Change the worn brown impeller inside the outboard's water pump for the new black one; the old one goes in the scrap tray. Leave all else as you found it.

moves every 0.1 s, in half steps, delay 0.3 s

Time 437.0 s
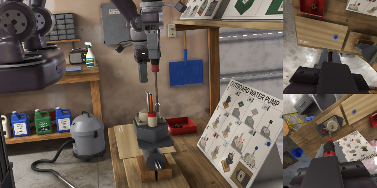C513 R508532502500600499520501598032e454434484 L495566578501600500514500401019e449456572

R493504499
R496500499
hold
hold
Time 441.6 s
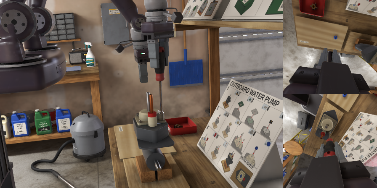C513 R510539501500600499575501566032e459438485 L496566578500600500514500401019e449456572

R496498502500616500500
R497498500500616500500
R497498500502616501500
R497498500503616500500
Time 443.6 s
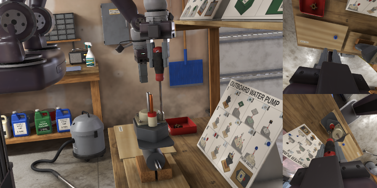C513 R510539501500600500408500540032e459438485 L496566578500600500514500401019e449456572

hold
hold
hold
hold
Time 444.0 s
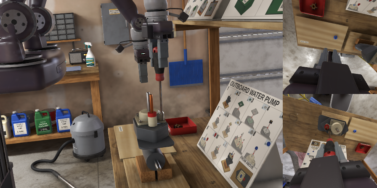C513 R510539501500600499449500586032e459438485 L495566578500600500514500401019e449456572

hold
R496498502
hold
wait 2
R497498500500502500516
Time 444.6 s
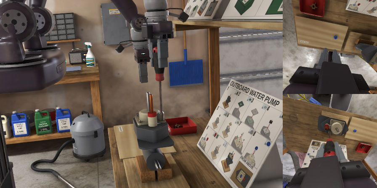C513 R510539502500600499449501586032e459438485 L496566578500600500514500401019e449456572

hold
hold
hold
R498498499503474500500
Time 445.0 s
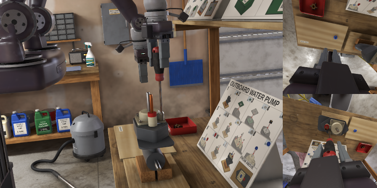C513 R510539502500600499450501587048e458438486 L496566578500600500514500401019e449456572

R498498499503430500500
R498498499502398501500
R498498499500388500500
R498498499500386500500
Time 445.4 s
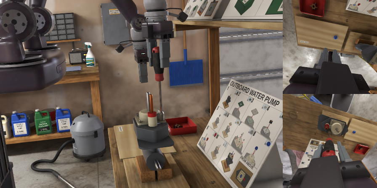C513 R510539502500600500438500579048e458438486 L496566578500600500514500401019e449456572

R497498500502386501500
R497498500502386501500
R497498497502386501500
R497498497502386501500
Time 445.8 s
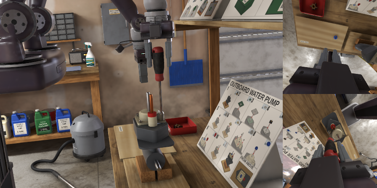C513 R510539502500600500400500509048e458438485 L496566578500600500514500401019e449456572

R497498500502386501500
R497498500500386500500
R497498500500386500500
R498500499502384501500
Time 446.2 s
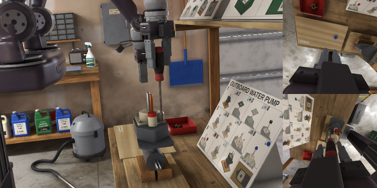C513 R510539501500600500426500433048e458437485 L496566578500600500514500401019e449456572

R498500499502386501500
R498498499500388500500
R496498499500386500500
R496498499502384501500
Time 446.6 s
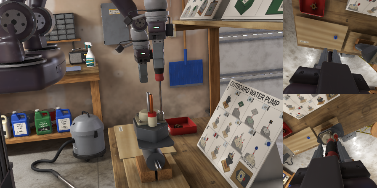C513 R510539502500600500501500400048e459438485 L495566578500600500514500401019e449456572

R497498500502388501500
R498498499500388500500
R498498499500386500500
R497498500500386500500
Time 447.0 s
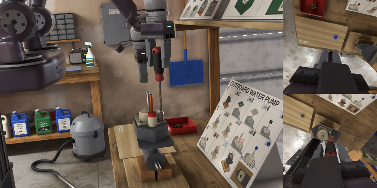C513 R510539502499600500574501433048e459438485 L495566578500600500514500401019e449456572

R497498500502386501500
R497498497502384501500
R497498497500386500500
R498500499501386498500
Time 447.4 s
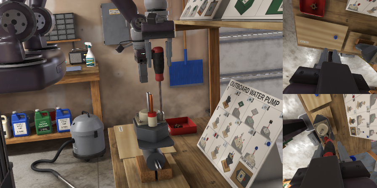C513 R510539502500600500600500510048e459438485 L496566578500600500514500401019e449456572

R497500500502386501500
R498498499502384501500
R498498499500386500500
R498498499501412498460
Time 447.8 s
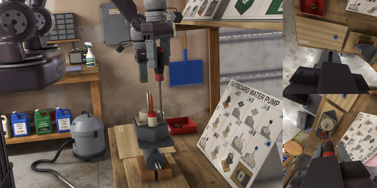C513 R510539502500600500559500580048e459438485 L495566578500600500514500401019e449456572

R497498500500456500460
R497498500500488500464
hold
R497498497500526500500
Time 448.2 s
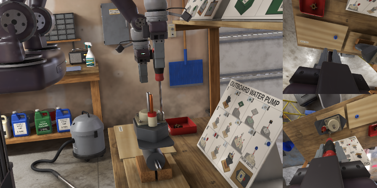C513 R510539502500600500493500600033e459438485 L496566578500600500514500401019e449456572

R497498497500570500500
R496498499500602500500
R496498499500612500500
R497498500500614500500
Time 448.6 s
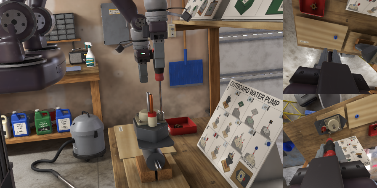C513 R510539502500600500505500600033e459438486 L496566578500600500514500401019e449456572

R497498500500616500500
R496498502500612500500
R496498502500612500500
R497498500500614500500
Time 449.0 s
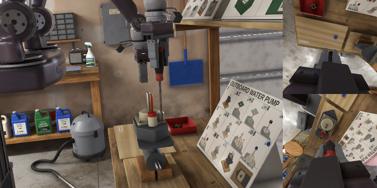C513 R510539501500600500577500564033e458438485 L496566578500600500514500401019e449456572

R497498500503616500500
R497498500503616500500
R497498503501614498500
R497498503501614498500
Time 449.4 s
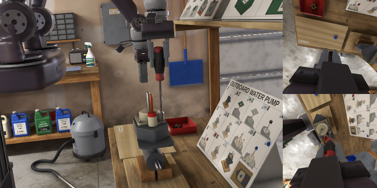C513 R510539501500600499599500487033e459438486 L496566578500600500514500401019e449456572

R499498502501612498500
R499498502503614500500
R499498502501616498500
R497498500503614497500
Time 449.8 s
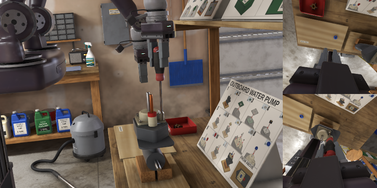C513 R510539501500600499557499418033e459438486 L495566578500600500514500401019e449456572

R497498500503614497500
R499498502503614497500
R499498502500612497500
R499498502500614497500
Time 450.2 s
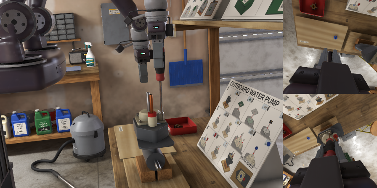C513 R510539501500600500477499403033e459438485 L496566578500600500514500401019e449456572

R500498500500612497500
R500498500500614497500
R498498499500614497500
R498498499500616497500
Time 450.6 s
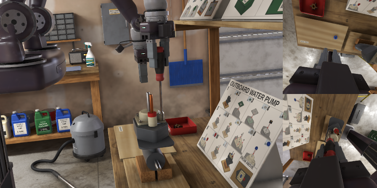C513 R510539502500600499413499451033e459438486 L496566578500600500514500401019e450456572

R498498499500614497500
R497498500500612497500
R497498500500614497500
R497498500498590499500
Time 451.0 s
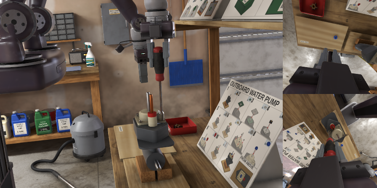C513 R510539501499600500405500532033e459438485 L495566578500600500514500401019e449456572

R498498499500546500500
R498498499500512500500
hold
hold
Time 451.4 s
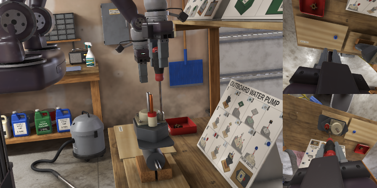C513 R510539502500600500448500586033e459438485 L496566578500600500514500401019e449456572

R497498500500500500515
hold
hold
hold
R496498499501474498500
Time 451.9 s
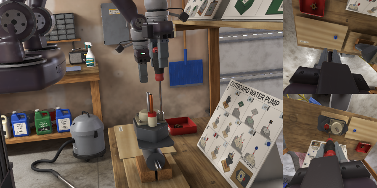C513 R510539502500600500450500587033e459438485 L495566578500600500514500401019e449456572

R496498499501426498500
R498498499500392500500
R498498499500380500500
R498498499502378501500
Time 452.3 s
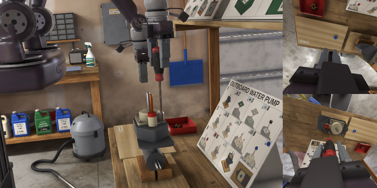C513 R510539502500600500444500583048e459438485 L496566578500600500514500401019e449456572

R497498500502378501500
R497498500502378501500
R497498500500378500500
R497498497500376500500
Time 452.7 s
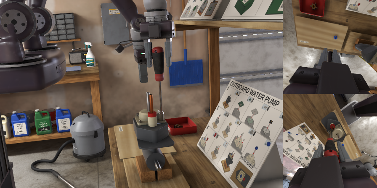C513 R510538502500600500401500514048e458437485 L495566578500600500514500401019e449456572

R497498497502378501500
R498498499502378501500
R497500500502378501500
R497500500500378500500
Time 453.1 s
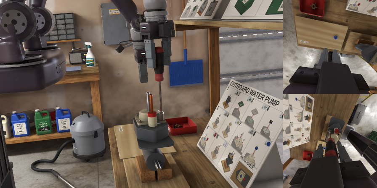C513 R510538502501600500427500432048e458437485 L496566578500600500514500401019e449456572

R498498499500378500500
R498498499500378500500
R496498499502380501500
R496498499502378501500
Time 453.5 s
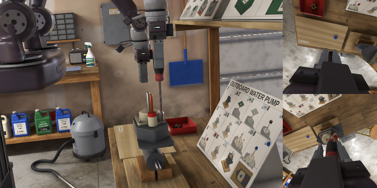C513 R510539502500600500507500400048e458438485 L496566578500600500514500401019e449456572

R498498499500378500500
R498498499500380500500
R497498500500378500500
R497498500500378500500
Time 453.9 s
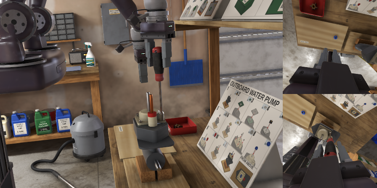C513 R510539502500600501582501443048e459438485 L495566578500600500514500401019e449456572

R498498499502378501500
R498498499502378501500
R498498499500378500500
R496500499500404500460
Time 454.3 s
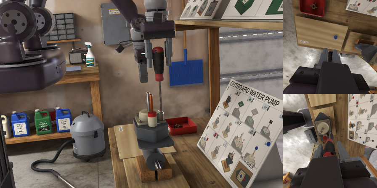C513 R510538502500600500596500528048e459438485 L496566578500600500514500401019e449456572

R496498499500452500460
R498498499501486498460
R498498499501500498490
R498498499501528498490
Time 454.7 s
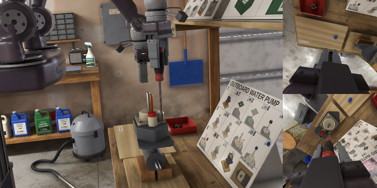C513 R510539502500600499545501589048e459438486 L496566578500600500514500401019e449456572

R500498500500576500490
R499498502498610499500
R497498500498620499500
R497498500500620497500
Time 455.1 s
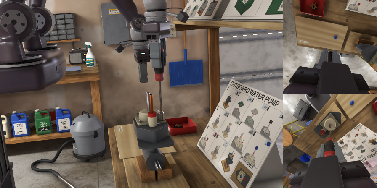C513 R510539501500600500546500589030e459438485 L495566578500600500514500401019e449456572

R498498499501622498500
R498498499500624500500
R497498500500622500500
R497498500498622499500
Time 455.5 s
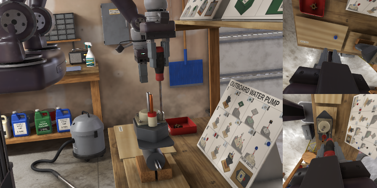C513 R510539502500600500597500526030e459438485 L496566578500600500514500401019e449456572

R497498500498622499500
R497498500501622498500
R497498500501622498500
R497498500501622498500
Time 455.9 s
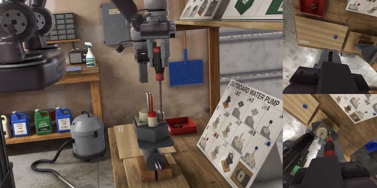C513 R510539501500600500580500441030e459438485 L496566578500600500514500401019e449456572

R497498500501622498500
R497498500501624498500
R499498502501624498500
R499498502501622498500
